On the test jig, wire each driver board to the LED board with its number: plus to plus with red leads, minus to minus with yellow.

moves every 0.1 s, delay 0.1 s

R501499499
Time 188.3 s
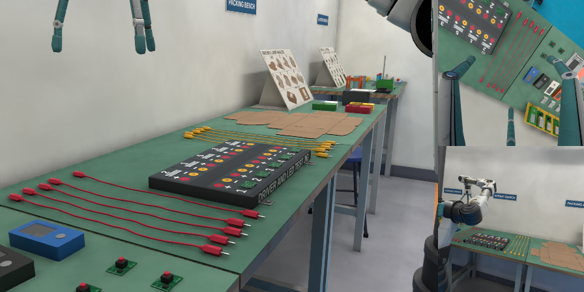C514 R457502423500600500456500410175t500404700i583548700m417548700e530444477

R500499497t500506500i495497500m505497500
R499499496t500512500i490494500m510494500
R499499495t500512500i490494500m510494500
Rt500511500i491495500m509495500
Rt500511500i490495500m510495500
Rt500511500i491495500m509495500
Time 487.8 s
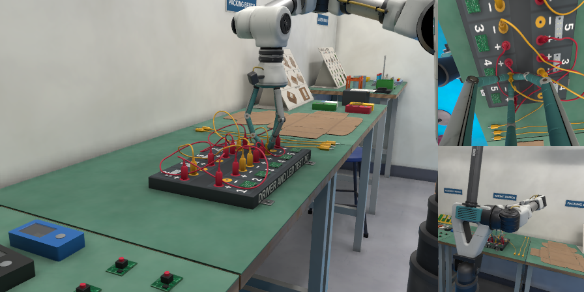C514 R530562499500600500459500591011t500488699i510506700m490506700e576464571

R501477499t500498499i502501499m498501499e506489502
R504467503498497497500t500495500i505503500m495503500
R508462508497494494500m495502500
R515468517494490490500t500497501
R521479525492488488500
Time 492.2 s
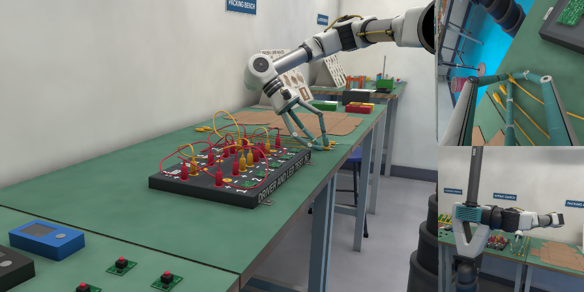C514 R573572535562572469436570533012t500488699i512503699m488503699e606492592

R501489499t500511496i485495495m515495495
R501482499t500509497
R501478499t500506498i487496495m513496496
R501481498
R500485498
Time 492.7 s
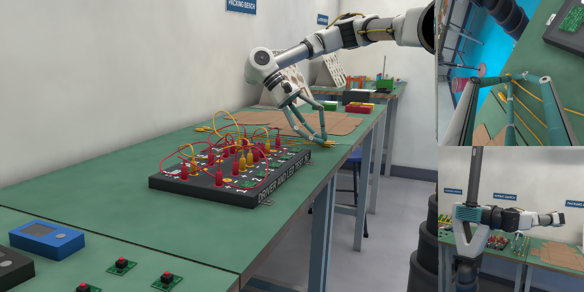C514 R574566535562572469436569533002t500496697i509502698m491502698e607490593

R501491499t500504499i486495495m513496495
R500495499
hold
hold
Ri486496495
R501497498500500501500
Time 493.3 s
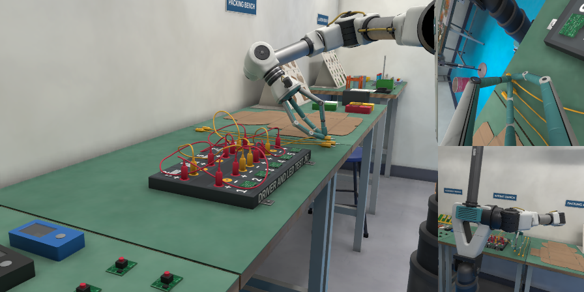C514 R574564535562572469436569533002t500496697i509502699m491502698e608489593

R500488496500500505500m514496495
R499477493500499510500e517486505
R499467490500498516500e524481506
R498464487500497520500e528480506
R496465484500496522500t500503499
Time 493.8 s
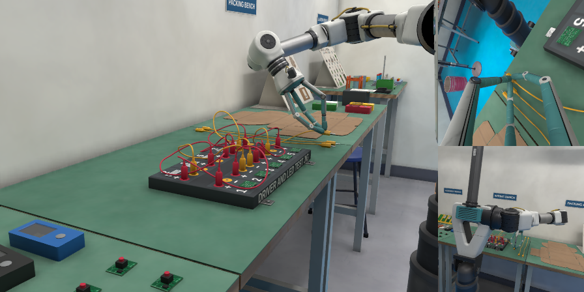C514 R572556533552580469426560532002t500496697i509502699m491502698e615483594

R494468480500496522500
R492473476501495521500
R491477473501496521500
R489483470501496521500
R488489468502496522500e507490500
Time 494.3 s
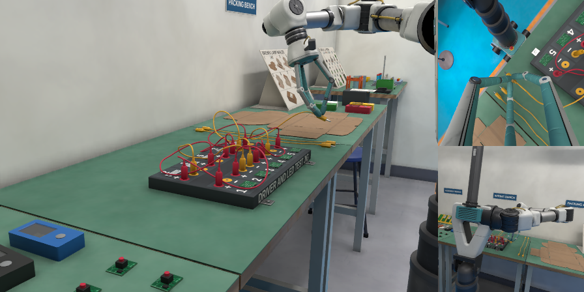C514 R567545523524594474409531527002t500496697i509502699m491502698e621477595

R487493467502495522500m514497495
R485496468503495522500
R481498472503495521500
R477499478503495522500
R473500487504495522500
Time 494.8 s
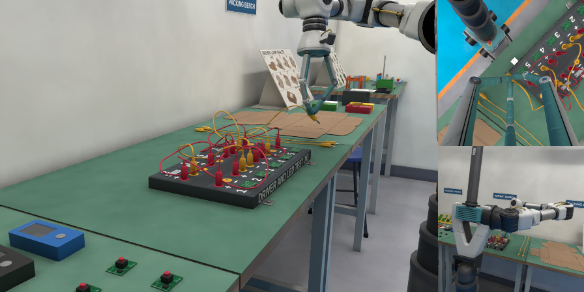C514 R558543511493598479402497520002t500496697i509502699m491503698e618473594

R472499497504495522500
R472500506505495521500i485497495e515501503
R473500513505496521500
R474501517506496522500
R476502519506496522500i485496494m515497494
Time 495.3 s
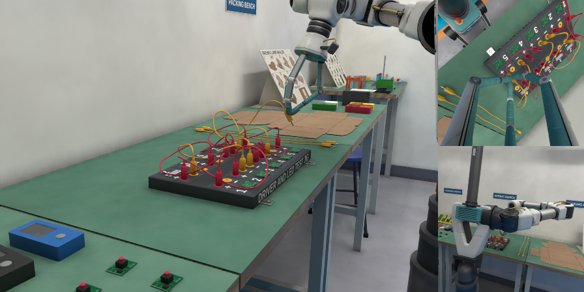C514 R543543513463591485407464512002t500496697i509502699m491503698e623474595

R477504520507496521500
R478508520507496521500
R479514518508497521500
R481521516508497520500
R487526511506498516500
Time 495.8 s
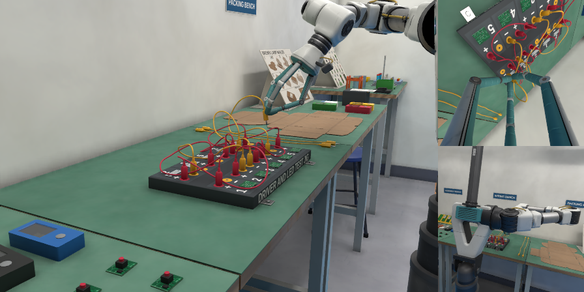C514 R531546522435576491424435501002t500496697i509502699m491503698e634482597

R493529506504498511500
R498525501
R500518499i485497494
R500509498
hold
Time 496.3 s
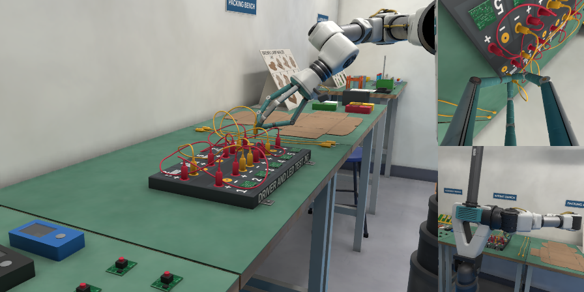C514 R527557525427567493433426496002t500496697i509502699m491503698e635488597

hold
hold
R497500498t500502499e499496500
R493501498499500499500e495496499
R491501497e493497499
R493502498499500498500e496501499
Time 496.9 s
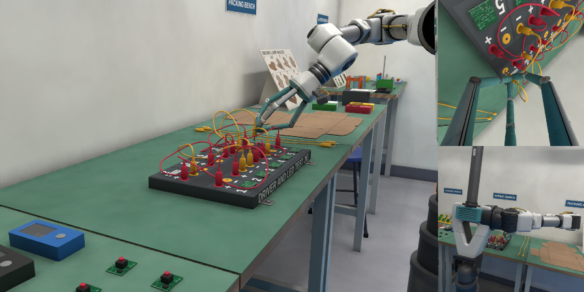C514 R526558525427568492432427496002t500496697i509502698m491503698e633487597

R496502497e498502500
R498503499
R500504499m516497494
R501505499
R501505498i484497494
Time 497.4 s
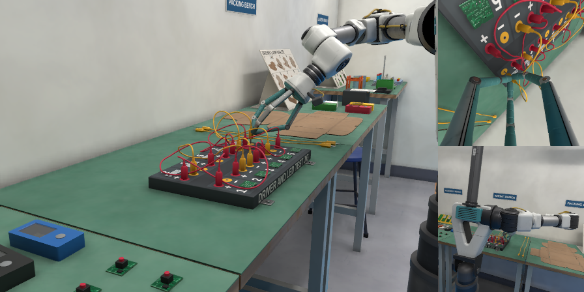C514 R524560525428569492431428497002t500496697i509502699m491503698e631488597

R501504498
R501503498t500504499i485496495m514497495
Ri486496495
hold
Rm514495495
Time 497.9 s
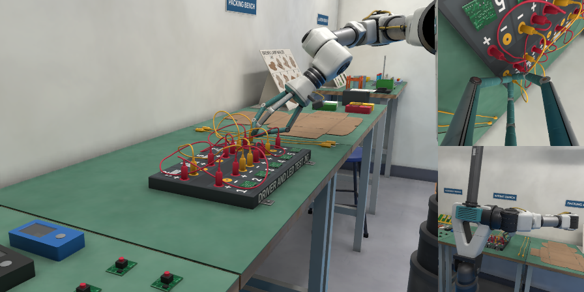C514 R524561525428569492431427497002t500497697i509503699m491504698e631488597

hold
Rt500504498i483495493m516494493
R500501499t500505498i482494493m517493493
R500503499
R501505499t500505498
R501505499
hold
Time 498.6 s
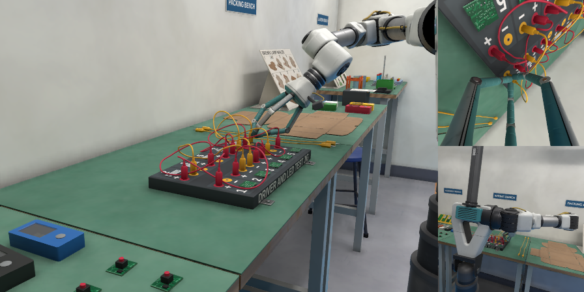C514 R524562525428569492431427497001t500498696i509504699m491504698e631489597

hold
R500502498i483492492m517492492
hold
hold
R500500499t500502499i491496497m509496497
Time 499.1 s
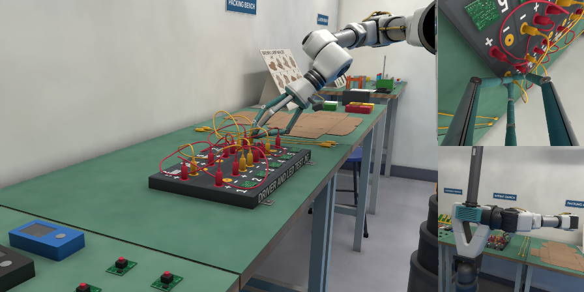C514 R524562525428568492432427497001t500498696i509504698m491504698e631489597

R499498499t500500501i500500501m500500501
R498497499t500499500i501501500m499500500
R498496498500500499500t500498500i501501500m498501500
R497496498501500494500t500497500i502501500m498501500
R495496498502500487500t500497500i502502500m498502500
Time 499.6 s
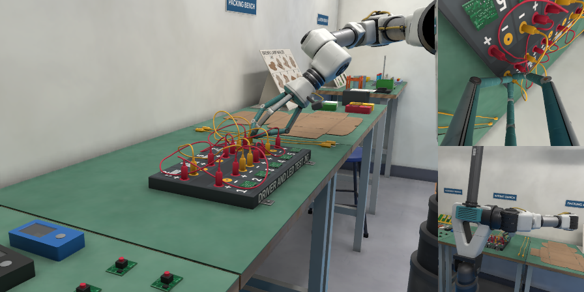C514 R524562525429570492430429497006t500496696i510505699m489505698e630488597

R493495498503500482500t500497500i503502500m497502500
R493496497503500479500
R493495497503500477500i502502500
R493496497503500477500m501500500e459482488
R493496498503500477500i499500500e460482486
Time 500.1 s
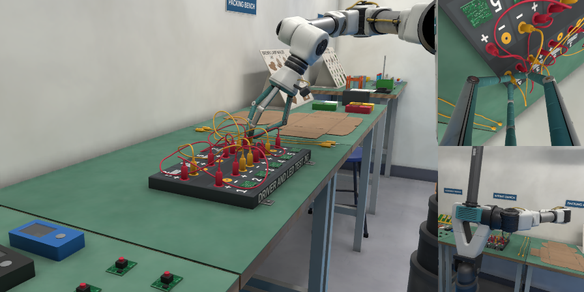C514 R522562525455589495411455495013t500493697i514507699m486507699e612480593

R493497498503500477500
R493497498503500477500i499499500
R493498497503500477500t500493503i499500501m501500501
R492498497503500479500i497499501m503499501
R493498497502500482500t500495502i496499501
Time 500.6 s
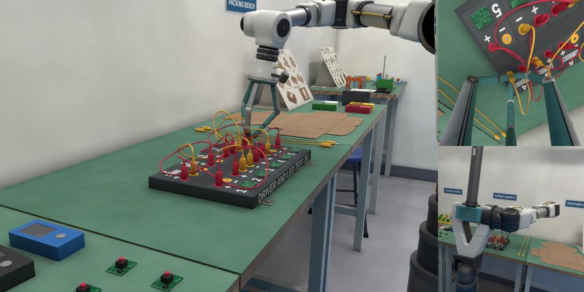C514 R521562525489599499401489493014t500487699i512506699m488506699e593475585

R496498498502500488500i495498500m504498500
Ri495498500m501500500
Rt500501499i497500499m502499499
Rt500515494i481491491m519489491
R502500499t500528488i465481480m536480481
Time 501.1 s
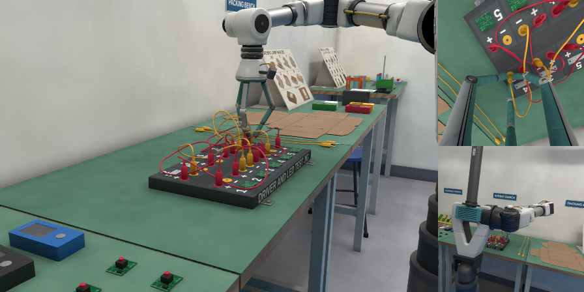C514 R521561524500600500400500493008t500488698i508503699m490505699e587474582

Rt500531486i461479476m540478477
R502501499i461479476m540478476
R502503499t500530487i460478476m540477476
R502505499t500530486i459477475m541476475
R503508500t500533484i456475471m544474471
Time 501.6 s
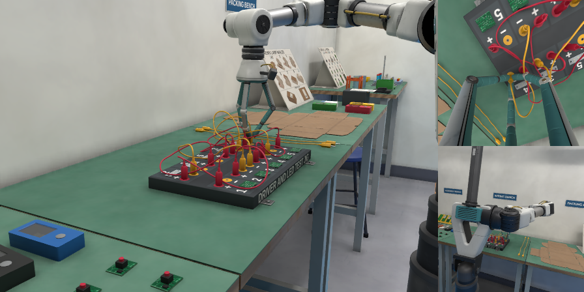C514 R521562524499600500400499493006t500491697i507504699m491506699e587475582

R503510500m544474472
R503512500
R503512500t500532485
R503512500
hold
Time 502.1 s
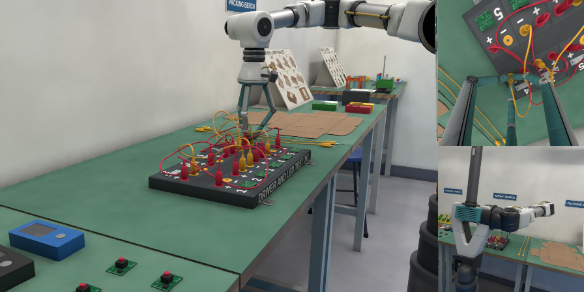C514 R521563524498600500400498493005t500491697i507503698m492506698e588476583

hold
hold
R502506500t500529487i459477475m541475476
R500502500t500525489i463480479m536478479
R500498499t500522491i467482482m532480482
R500496499t500521492i469483484m530482484
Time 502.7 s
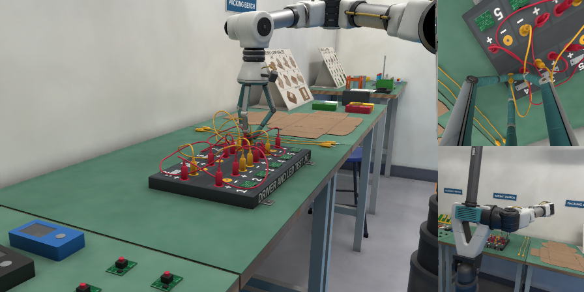C514 R521563524499600500400499493006t500491697i508503699m492506698e588476582

R500496499t500519493i471484485m528483486
Rt500518493i472485486m527484487
Ri473486487m526484488
Rt500517494i474487487m525485488
hold
Ri475487488m524485488
R500498499t500511496i482491492m517490492
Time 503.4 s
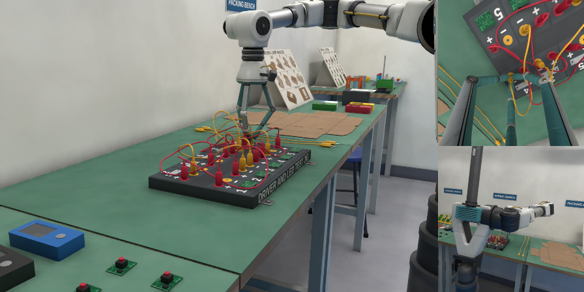C514 R521563524500600500400500493007t500489698i508503699m491505699e587475582

R500499499t500501500i496500498m503497498
Rt500493501i506505500m494503500
R501496499t500493502i508506501m493504501
R501486499t500493502i508507501m493504501
R501475499499501499500t500498501i507507501m497502501e504488500
R505463501498503496500i505506501m499500500
R512456505497506493500i501501500
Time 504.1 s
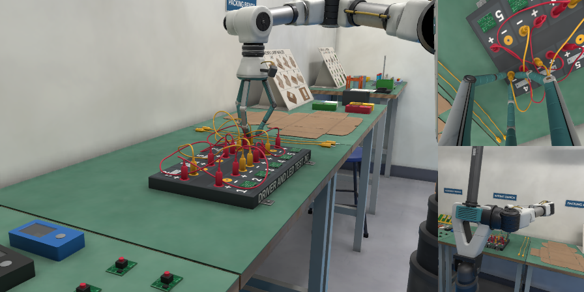C514 R521557525500600500400500494026t500481700i517510700m484509700e588471582

R524458511495509488500i498498500
R535466516494511485500
R543479520494512483500
R547487522494512482500e528506515
R549492523495513481500e528506514
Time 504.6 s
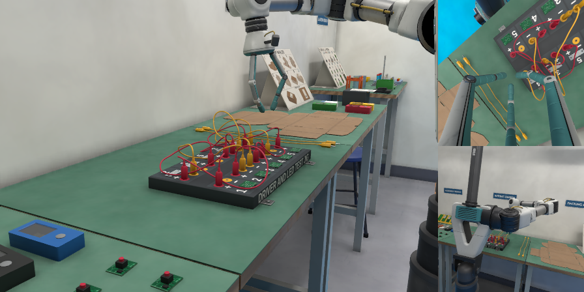C514 R536542531519598490402520508024t500482700i516509700m484509700e598470587

R549494523496512481500
R550497522497512481500
R549501521497511480500
R547511520497511480500
R542523517498511480500
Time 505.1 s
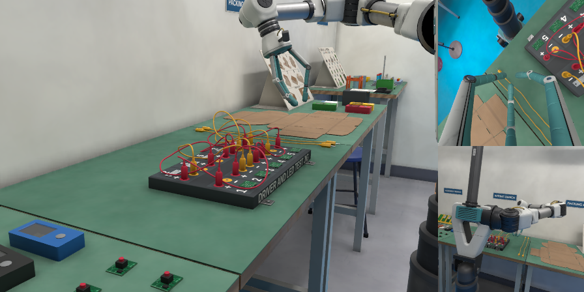C514 R560540540543587478415548523024t500482700i516509700m484509700e611475593

R533537512499510480500e507522505
R522546506500509481500e494523501
R512548501500506486500e489522499
R507544498e491520499
R504534498500501498500
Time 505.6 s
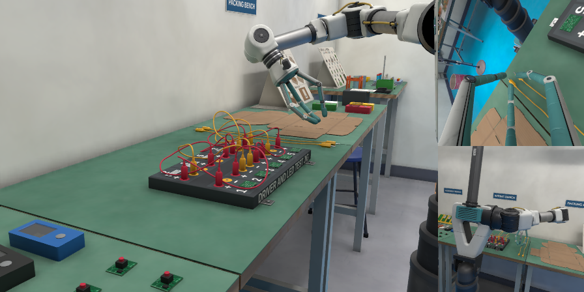C514 R573557544561572468435569532024t500482700i516509700m484509700e611485593

R503524498
R501513498
hold
hold
hold
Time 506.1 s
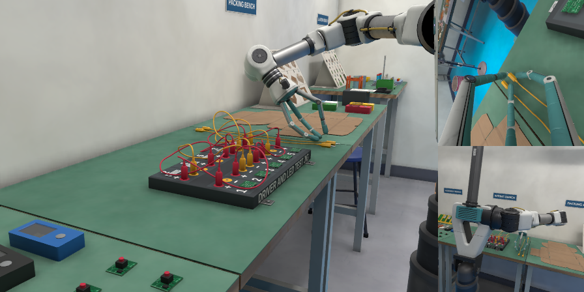C514 R574566543562572468436570532024t500482700i516509700m484509700e610487593

hold
hold
hold
R501498500
hold
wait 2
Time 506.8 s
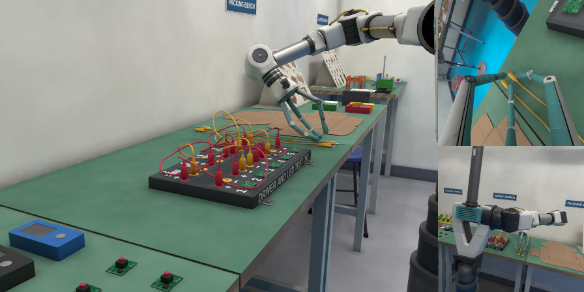C514 R574566544562572468436569532024t500482700i516509700m484509700e610487594

R507504498501501500500
R513509498501502500500
R514514498
R509514498500501500500
R504511498
R501508499t500504500i497498500m503499500
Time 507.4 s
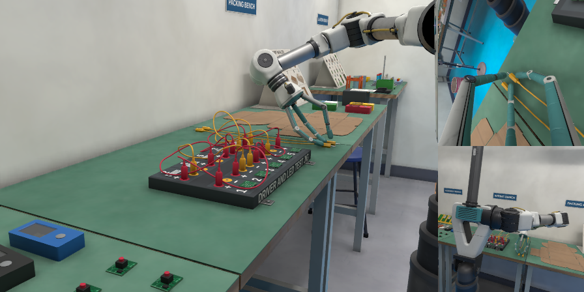C514 R578571543561572467436569534024t500482700i516509700m484509700e613490594

R501505499t500506500i495498500m505498500
R501504499t500506499i495499500m505499500
R501503499t500506499i495500500m505500500
Rt500506500i500503501m500503501
Rt500502500i497502500m503502500
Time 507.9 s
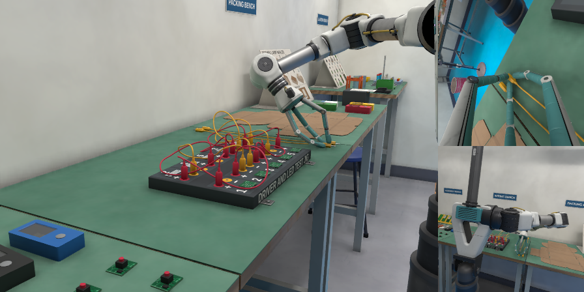C514 R578572543561572467437569534011t500489700i512503699m488504699e613490594

R501501498t500505498i491499498m508499498
R501496498t500506497i490498497m510498497
R501489498t500507497i489498497m510498497
R501482499i490497497m511497497e504491501
R501478499t500503499i491497497
R501480499t500503499i490496496m510497496
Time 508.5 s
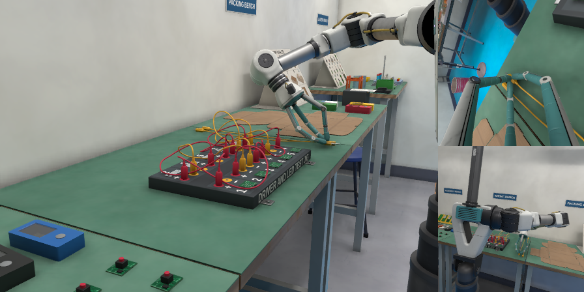C514 R578567543561572467436569534004t500495697i509503699m491503699e614488595

R501485499t500504499i488496496m511496496
R500491499
Rt500504499m512496496
Rt500504498i487495495m513495495
hold
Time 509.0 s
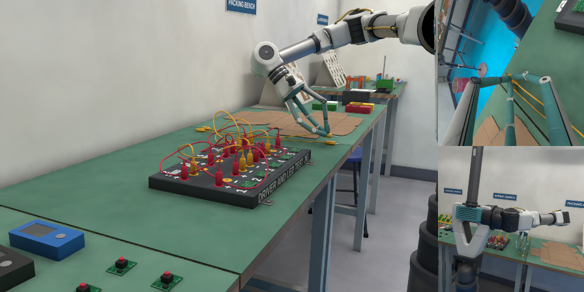C514 R578564543561572467436569534002t500496697i509502699m491503698e615486595

hold
Rt500504499i487496495
R499493498502503499500
R496482498504507498500
R492472497507511496500
R490469497510515495500
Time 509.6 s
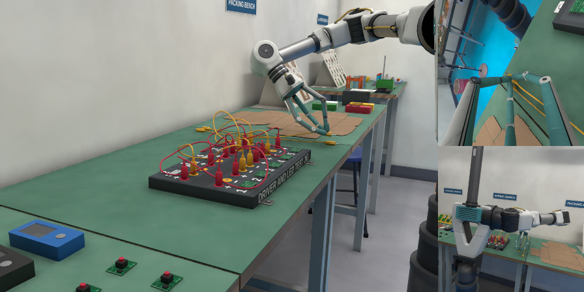C514 R577560543561572466440569539002t500496697i509502698m491503698e615485595

R487470497512517494500m513496495e497485498
R485472497512518494500e494484497
R482475496512519493500
R478478496512519493500i486496495
R476482495512519493500
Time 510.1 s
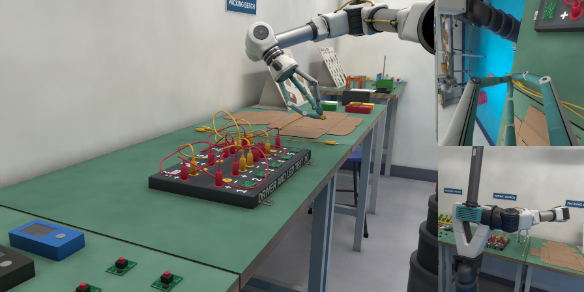C514 R569547542558573463463564567002t500496697i509502699m491503698e611478593

R473486495512519493500
R472490494512519493500
R471493495511518493500
R471496495511518493500e477493490
R471497494511519492500
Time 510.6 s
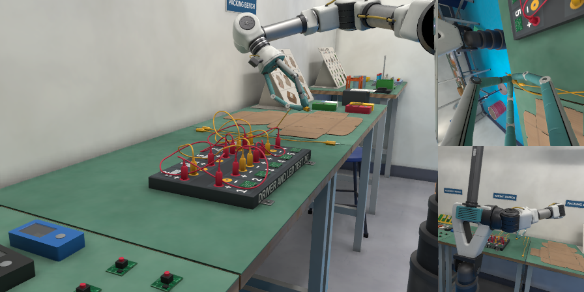C514 R557543540555573459489554583002t500496697i509503699m491503698e602475589

R470498494511519492500
R470499494511519492500
R470499494511519492500
R471499494511519492500
R471499494511519492500m514496495
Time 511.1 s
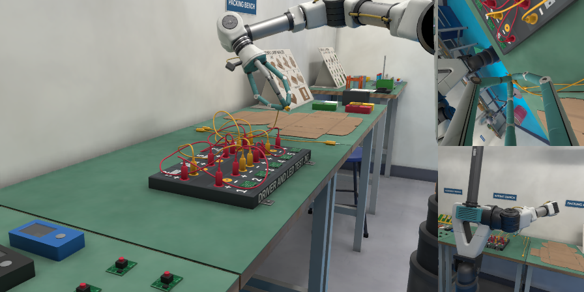C514 R543543538552573456522539590002t500496697i509503699m491503698e591473584

R471499495510518492500
R470499495510518492500i486497495e476498484
R470499494510519491500
R470499493510519491500t500503499
R471499492510519491500
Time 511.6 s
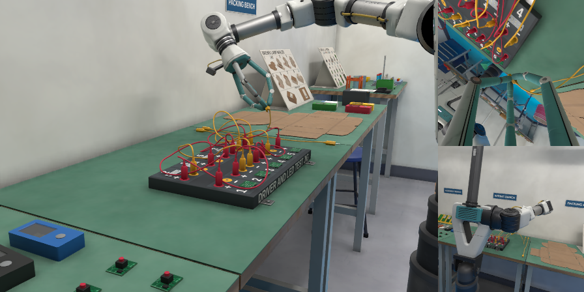C514 R529543536549573452552520583002t500497697i509503699m491503698e581472577

R472499490510518491500
R473499488510519491500
R474499484509519490500m514497495
R476499482509519490500
R478499479509518490500
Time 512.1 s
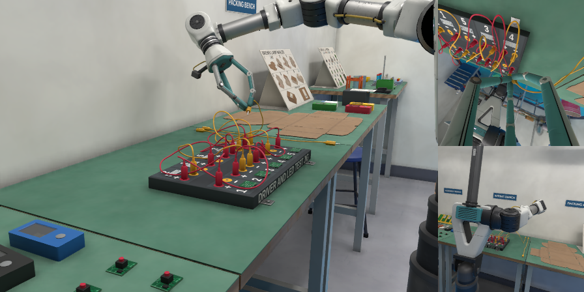C514 R516543532546573449575499566002t500497697i509503699m491503698e571474570

R480498477509518490500
R483499475509519490500
R485499473508519489500
R487499472508519489500i485497495e488507489
R489499470508519489500e489507490
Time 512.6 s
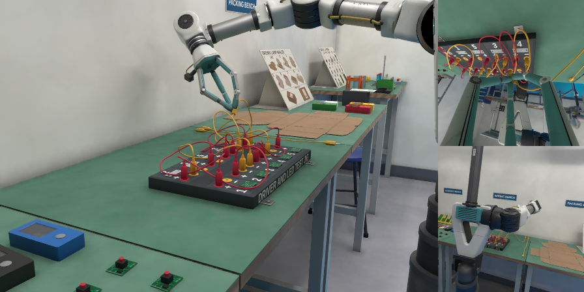C514 R506543520543572445589475537002t500497697i509503699m491503698e565475563

R490499470508519489500e491504491
R491498470508518489500
R491499470508518489500
R491499470507518488500e492508491
R491499470507519488500i485497494e492509492
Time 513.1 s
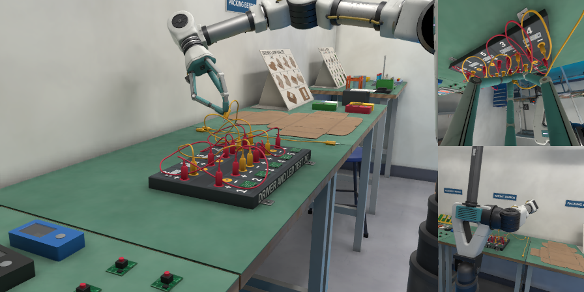C514 R501543507540571442590456507002t500497697i509503699m491503698e561475559

R491499470507519488500
R491499470507519488500
R491499469507518488500
R491499469506518487500t500505498i487494495m513494495
R490499470506518487500e491509488
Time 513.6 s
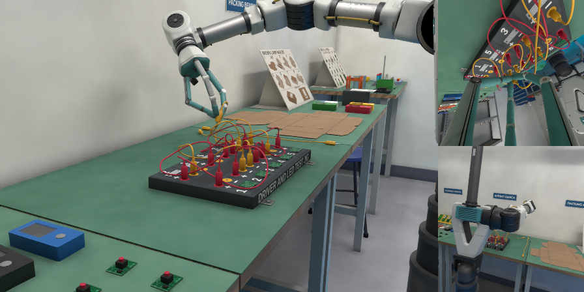C514 R497543495537570439579442480002t500497697i509503699m491503698e558476555

R491500470506518487500e491511489
R491501470506518487500e491508488
R491502470506518487500
R491504470506518487500
R492508472506518487500
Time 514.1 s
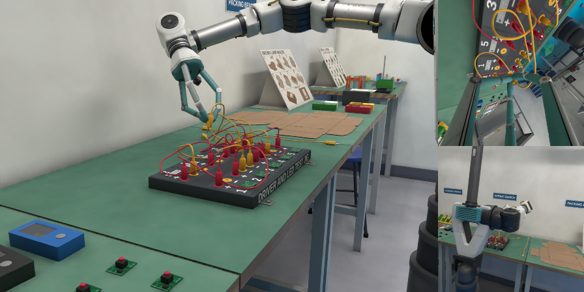C514 R492544482534569436556431455002t500497697i509502699m491503698e554478549

R492515473506518486500
R494522478505516487500e492521489
R496528484504512490500e494527492
R498529492502508494500
R500524496
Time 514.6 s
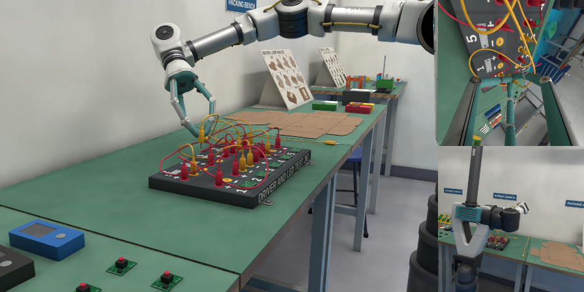C514 R488553472531568433530426439002t500497697i509502699m491503698e551485545

R501515498
R501507498
hold
hold
hold
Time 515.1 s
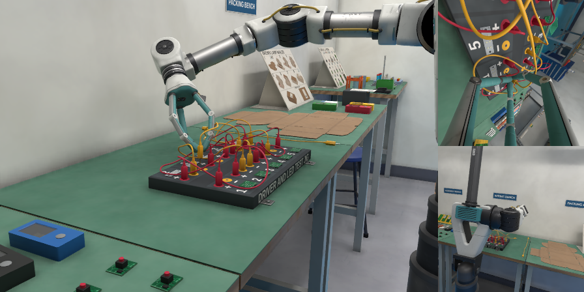C514 R488558471531567433527426438002t500497697i509502699m491503698e551488545

R502500495501500499500
R504501492
R505501490501500498500
R504502492501500498500
R503502494
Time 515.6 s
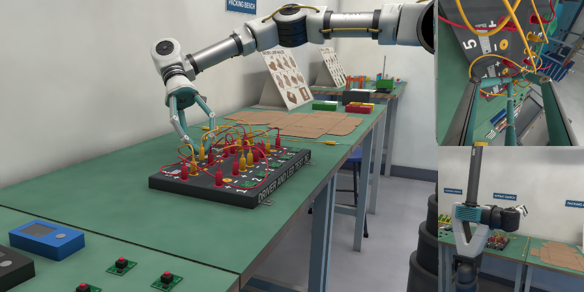C514 R489559469532567433526426438002t500497697i509502699m491503698e550488544

R502504497
R501504498
R501504499
R501504499
R501504499
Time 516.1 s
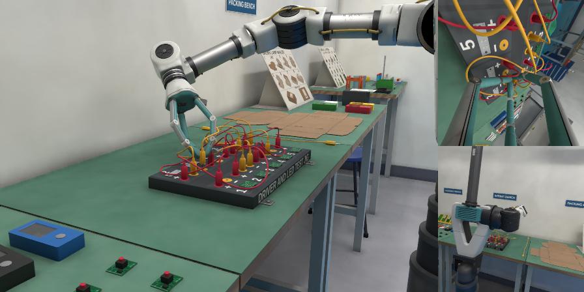C514 R489561468532567433525426438002t500497697i509502699m491503698e550489543

R501503499
hold
hold
hold
R501502499t500506498i484493494m516493494
R500504499i483493493
